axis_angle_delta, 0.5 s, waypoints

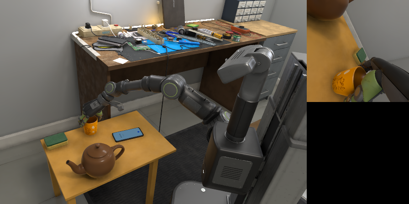R 677 -232 73, 25 -23 -94, 68 74 0, 80, tips 16 3 113, 26 101 110, 6 97 114, -12 46 64, -26 44 58. Camera 249 676 824, 11 -84 -53, -98 -18 8

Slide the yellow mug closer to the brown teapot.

position: 0.0 0.0 0.0; gripper: 7.0; thumb: 0.0 0.7 0.0; index: 0.0 0.0 0.0; middle: 0.1 -0.4 0.0; ring: 0.0 0.0 0.0; little: 0.0 0.0 0.0
